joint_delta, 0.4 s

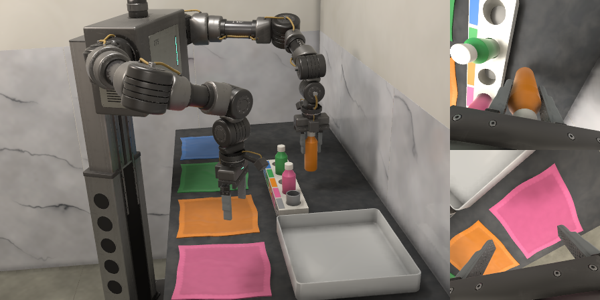R joints 96 50 -113 113 -71 -3 152, 461 -347 183, 0 0 -100, 0 -100 0, 110. L joints 89 16 -110 80 -70 3 -91, 568 157 147, 0 0 -100, 91 41 0, 43. Torso joints 843. Base. Camera 879 -1537 855, -32 87 -38, 94 32 -5

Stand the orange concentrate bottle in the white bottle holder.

L485453528596480447623497 B500500500
